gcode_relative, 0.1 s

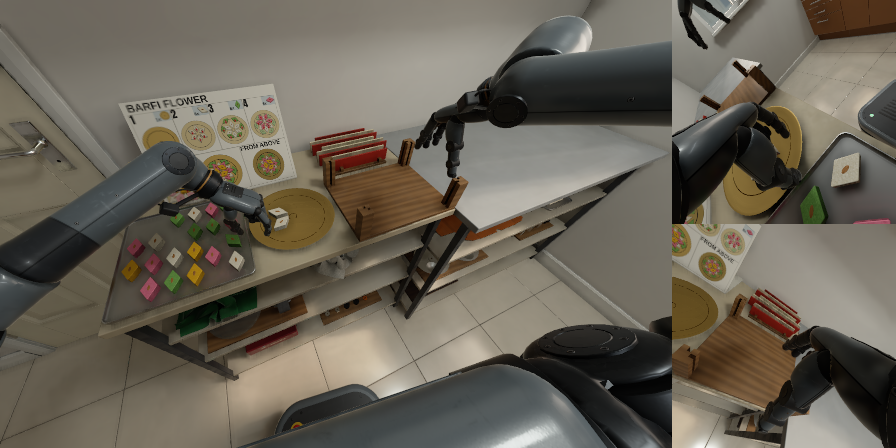R 498 -346 230, 0 0 -100, 100 0 0, 96, tips 17 -13 122, 29 106 123, 6 107 125, -18 107 121. L 537 90 64, 1 1 -100, 14 99 1, 32, tips 17 -13 124, 26 -79 125, 6 -44 74, -13 -40 66. Camera 126 -19 498, 65 -17 -74, -25 -97 0

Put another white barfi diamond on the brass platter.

T1 G91 G1 X-0.1 Y-0.1 Z0.0
T2 G91 G1 X-11.3 Y14.1 Z-3.0 A0.0 B0.0 C-0.2 S32.0
T2 M100 (middle) 0.0 0.1 1.1
